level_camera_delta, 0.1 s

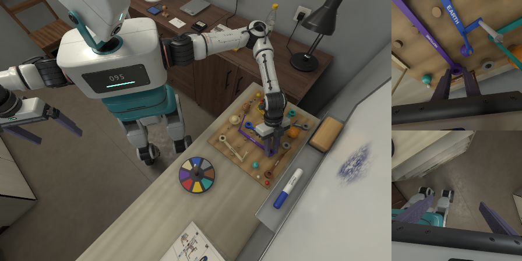R -494 511 262, 0 100 0, -98 0 -19, 128. L 302 751 281, 18 90 -40, 91 0 40, 30. Base. Camera 785, -4 88 47, 100 5 0

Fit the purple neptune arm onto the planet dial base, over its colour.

R500500500 L488463496500497500470 B500500500
